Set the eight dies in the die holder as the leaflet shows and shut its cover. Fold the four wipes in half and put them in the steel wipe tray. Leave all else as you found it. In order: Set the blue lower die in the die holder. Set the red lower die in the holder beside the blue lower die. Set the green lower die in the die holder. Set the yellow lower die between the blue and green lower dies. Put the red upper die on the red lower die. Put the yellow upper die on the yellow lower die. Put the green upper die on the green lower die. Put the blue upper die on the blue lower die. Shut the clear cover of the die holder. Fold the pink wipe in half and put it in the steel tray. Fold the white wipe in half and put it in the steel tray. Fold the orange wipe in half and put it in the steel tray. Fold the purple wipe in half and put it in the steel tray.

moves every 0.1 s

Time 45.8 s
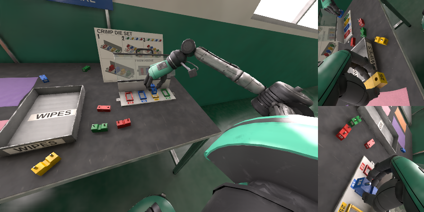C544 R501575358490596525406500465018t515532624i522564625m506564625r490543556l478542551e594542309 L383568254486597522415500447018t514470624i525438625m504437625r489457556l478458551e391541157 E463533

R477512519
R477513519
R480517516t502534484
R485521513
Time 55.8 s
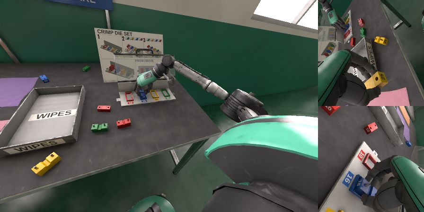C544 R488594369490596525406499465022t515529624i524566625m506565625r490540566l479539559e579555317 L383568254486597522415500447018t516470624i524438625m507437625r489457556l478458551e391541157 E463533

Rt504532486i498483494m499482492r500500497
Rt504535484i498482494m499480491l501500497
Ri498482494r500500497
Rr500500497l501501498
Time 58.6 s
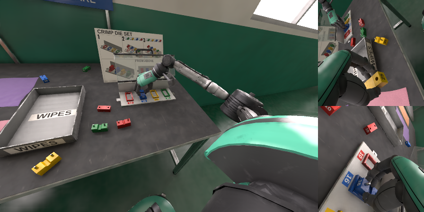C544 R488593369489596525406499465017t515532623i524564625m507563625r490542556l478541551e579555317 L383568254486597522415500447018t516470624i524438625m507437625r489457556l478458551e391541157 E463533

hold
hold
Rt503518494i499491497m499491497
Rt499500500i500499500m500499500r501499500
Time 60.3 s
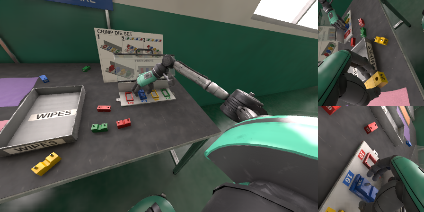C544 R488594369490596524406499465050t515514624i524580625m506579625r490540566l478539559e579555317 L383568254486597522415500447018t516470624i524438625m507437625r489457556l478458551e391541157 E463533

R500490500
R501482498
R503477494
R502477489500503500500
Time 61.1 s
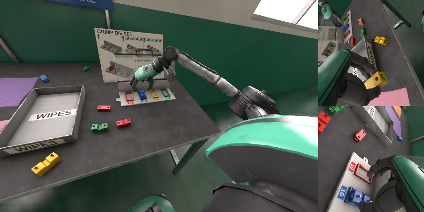C544 R488582361495596526402499483050t515514624i524580625m506579625r490541566l478539559e584550315 L383568254486597522415500447018t516470624i524438625m507437625r489457556l478458551e391541157 E463533

R494500482500516500500
R494499483500516500500
R494500483500517500500
R494500484499517500500
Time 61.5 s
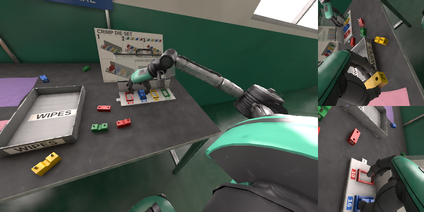C544 R485582354501596526400500507050t515514624i524580625m506579625r490541566l478539559e587548314 L383568254486597522415500447018t516470624i524438625m507437625r489457556l478458551e391541157 E463533

R494500484499516500500
R494499483500516500500
R494500483500516500500
R493500483500517500500
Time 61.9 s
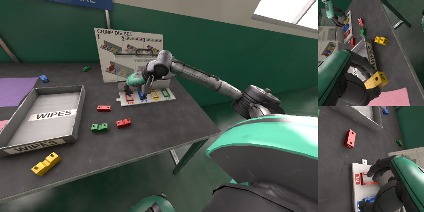C544 R483582347507597525405500530050t515514624i524580625m506579625r490541566l478539559e585549315 L383568254486597522415500447018t516470624i524438625m507437625r489457556l478458551e391541157 E463533

R493500483500517500500
R494499484500517500500
R494499484500516500500
R494499484500516500500
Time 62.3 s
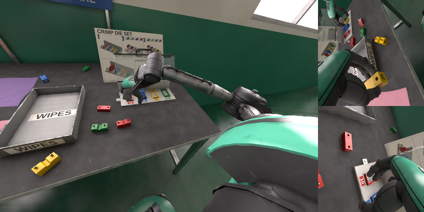C544 R480582340513597522415499552050t515514624i524580625m506579625r490541566l478539559e579552317 L383568254486597522415500447018t516470624i524438625m507437625r489457556l478458551e391541157 E463533

R494500483500516500500
R494500484500517500500
R494499484500517500500
R494499484500516499500
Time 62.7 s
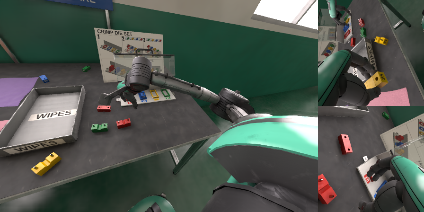C544 R478581333518597519430499571050t515514624i524580625m506579625r490541566l478539559e570557320 L383568254486597522415500447018t516470624i524438625m507437625r489457556l478458551e391541157 E463533

R494500483499516499500
R494500483499516500500
R494500484500516500500e470503505
R493503483500515499500e471500505
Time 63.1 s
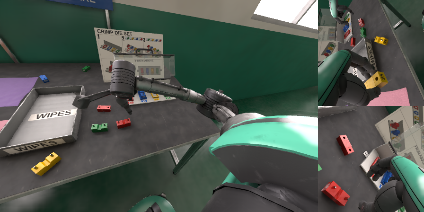C544 R476582326521597514449499586050t515514624i524580625m506579625r490541566l478539559e558560322 L383568254486597522415500447018t516470624i524438625m507437625r489457556l478458551e391541157 E463533

R492509481500513499500e475494505
R492515482500508500500e483488506
R494518485e490489504
R496515490499501500500e494494502
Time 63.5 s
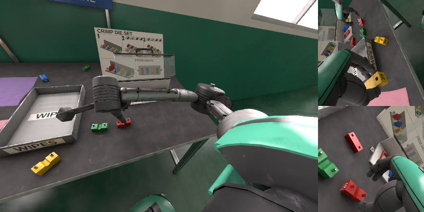C544 R473587320523597512457499591050t515514624i524580625m506579625r490541566l478539559e550556324 L383568254486597522415500447018t516470624i524438625m507438625r489457556l478458551e391541157 E463533

R498507495
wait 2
R500499500
hold
R500500500
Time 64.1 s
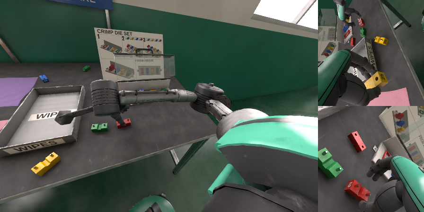C544 R472589318523597511458500591050t515514624i524580625m506579625r490541566l478539559e550556324 L383568254486597522415500447018t516470624i524438625m507438625r489457556l478458551e391541157 E463533

R501504500
R501509499
R501513499
R501515499
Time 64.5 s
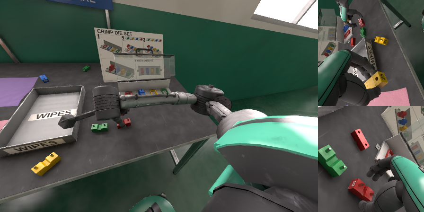C544 R473593318523597511458500591050t515514624i524580625m506579625r490541566l478539559e550557324 L383568254486597522415500447018t516470624i524438625m507438625r489457556l478458551e391541157 E463533

R501513500
R501509500
R501505500
hold
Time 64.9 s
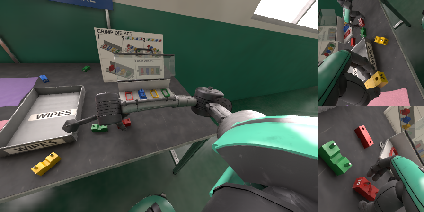C544 R473597318523597511458500591050t515514624i524580625m506579625r490541566l478539559e551559323 L383568254486597522415500447018t516470624i524438625m507438625r489457556l478458551e391541157 E463533

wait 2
Rt500505500i500495500m500495500
hold
Ri500495500m500495500
Rt500504500i500495500m500495500
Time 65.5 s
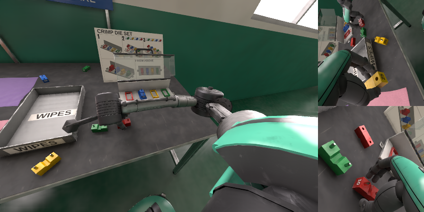C544 R473597318523597511458500591042t515518624i524575625m506575625r490541566l478539559e551559323 L383568254486597522415500447018t516470624i524438625m507438625r489457556l478458551e391541157 E463533

Ri500495500m500495500
Rt500503500i500495500m500495500
Rt500503500i500495500m500495500
Rt500503500i500495500m500495500
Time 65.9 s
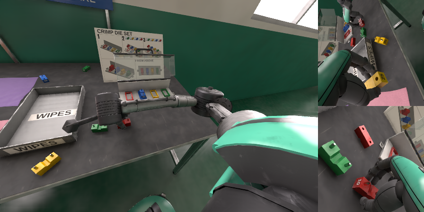C544 R473597318523597511458500591032t515522624i524569625m506569625r490541566l478539559e551559323 L383568254486597522415500447018t516470624i524438625m507438625r489457556l478458551e391541157 E463533

Rt500503500i500495500m500495500
Rt500504500i500495500m500495500
Ri500495500m500499500
Rt499504500i500500499
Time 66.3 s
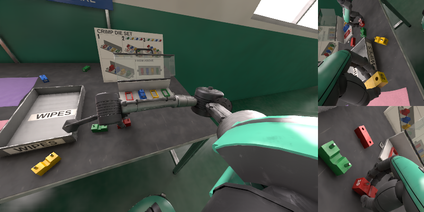C544 R473597318523597511458500591025t516525624i524565626m506565626r490541566l478539559e551559323 L383568254486597522415500447018t516470624i524438625m507438625r489457556l478458551e391541157 E463533

Rt499504500
Rt500504500
Rt500505499i499496500m500496499
Rt502519494i498489498m500488496r500500498l501500498
